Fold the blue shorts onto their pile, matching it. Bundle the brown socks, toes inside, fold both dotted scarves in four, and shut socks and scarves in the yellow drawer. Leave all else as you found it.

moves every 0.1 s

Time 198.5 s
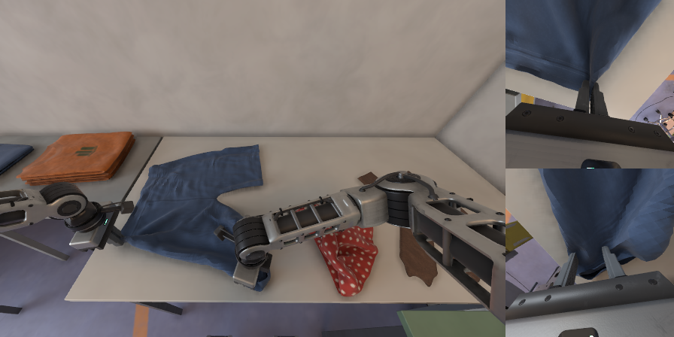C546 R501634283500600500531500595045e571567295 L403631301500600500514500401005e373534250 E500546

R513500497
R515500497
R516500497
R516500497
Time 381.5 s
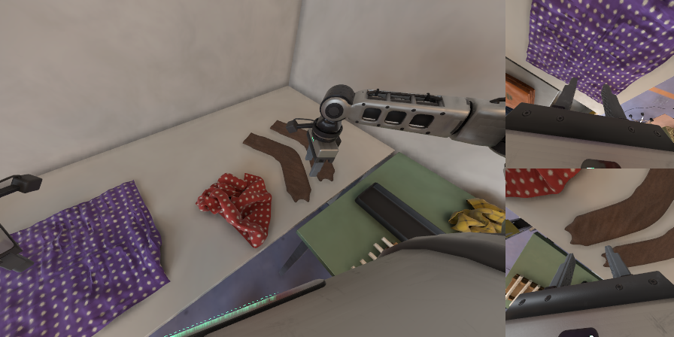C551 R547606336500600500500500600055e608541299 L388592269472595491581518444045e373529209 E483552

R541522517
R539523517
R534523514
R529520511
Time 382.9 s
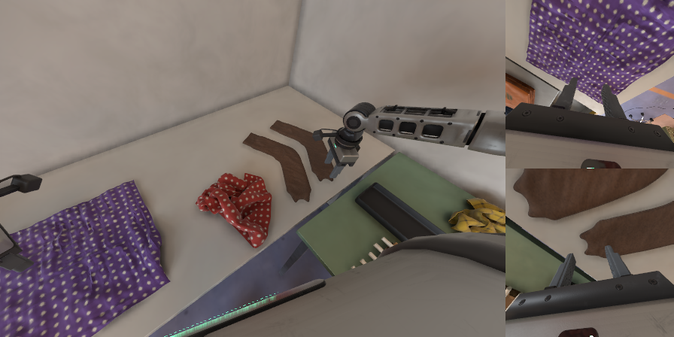C551 R570622346500600500500500600055e613541293 L388592269472595491581519444045e373529209 E483552

R501512502
R501513502
R502514502
R502513502
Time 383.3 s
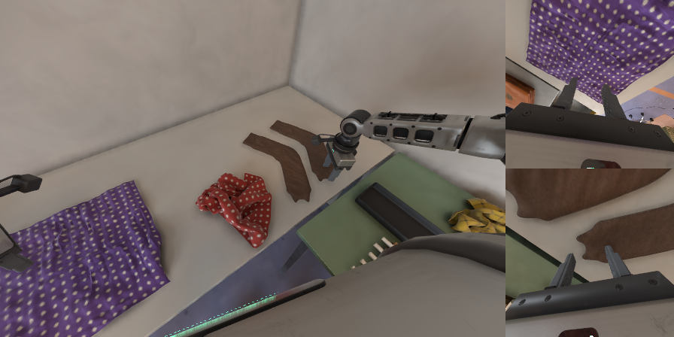C551 R571628347500600500500500600055e611543295 L388592269472595491581519444045e373529209 E483552

R501512501
R500511500
R500509500
R500507500
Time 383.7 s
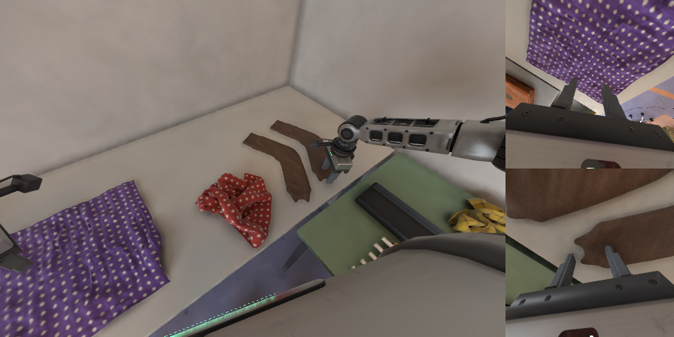C551 R571633347500600500500500600055e610545295 L388592269472595491581519444045e373529209 E483552

R500506500
R500504500
R500502500
hold
R500501500
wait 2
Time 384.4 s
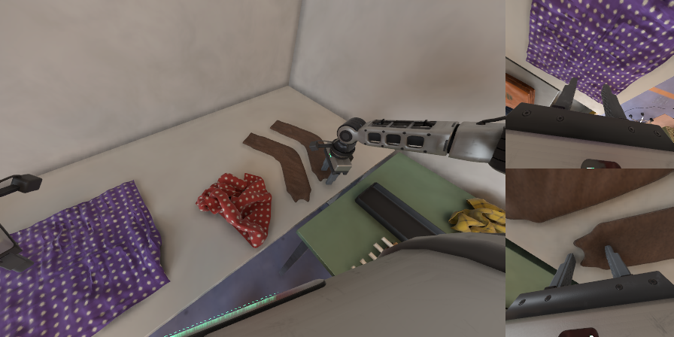C551 R571634347500600500500500600055e610546296 L388592269472595491581519444045e373529209 E483552

R500501500499500500492
hold
hold
R500501500500500500500
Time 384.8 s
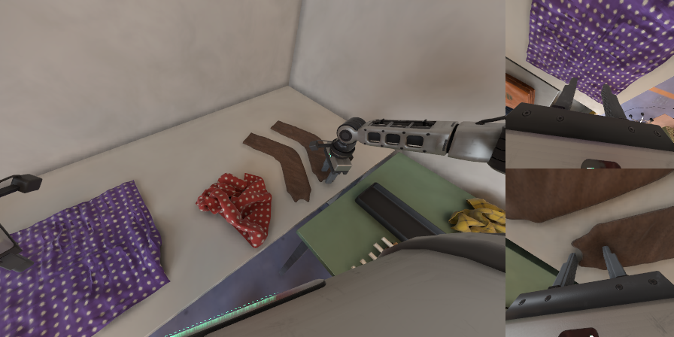C551 R571634347500600500500500600047e609546296 L388592269472595491581519444045e373529209 E483552

R500501500500500500491
hold
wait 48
R500501500500500500490
hold
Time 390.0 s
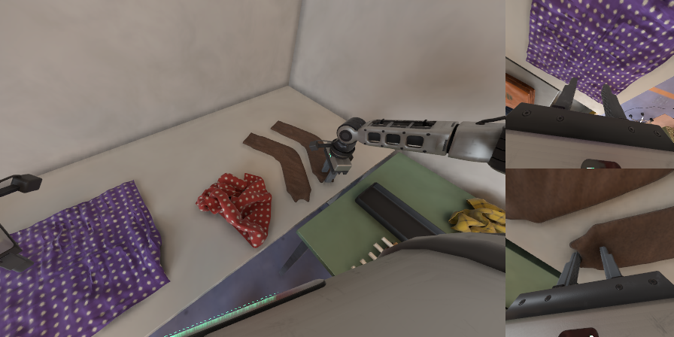C551 R571634347500600500500500600033e609546296 L388592269472595491581519444045e373529209 E483552

hold
hold
R501501499499500500490
hold
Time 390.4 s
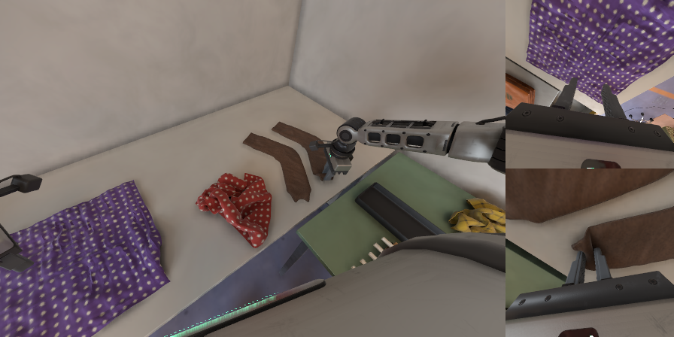C551 R571634347500600500500500600018e610546296 L388592269472595491581519444045e373529209 E483552

hold
R500501500
R500501500500500500491
hold
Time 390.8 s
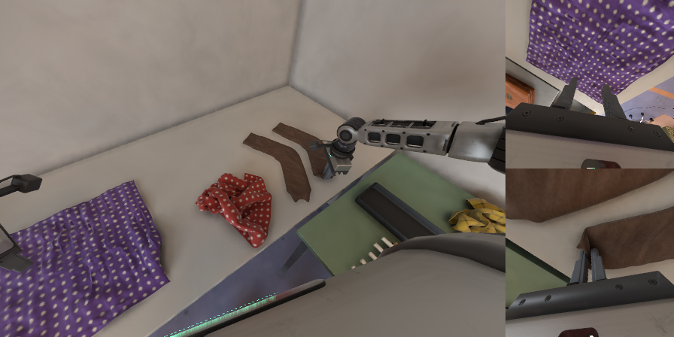C551 R571634347500600500500500600008e609546296 L388592269472595491581519444045e373529209 E483552

hold
hold
R500501500500500500495
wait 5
R500495501
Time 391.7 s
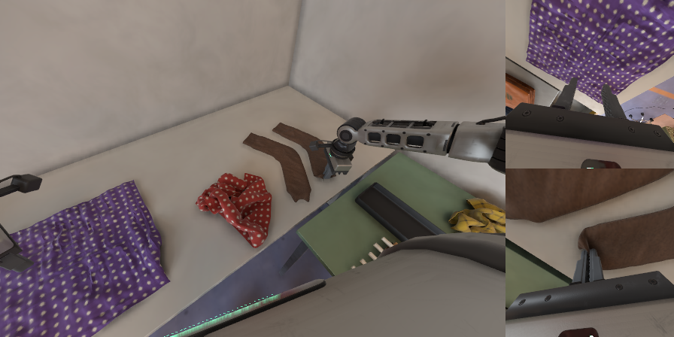C551 R571634347500600500500500600003e610546296 L388592269472595491581519444045e373529209 E483552

R500487503501500500500
R500478506503500500500
R500472508504500500500
R499467511504500500500
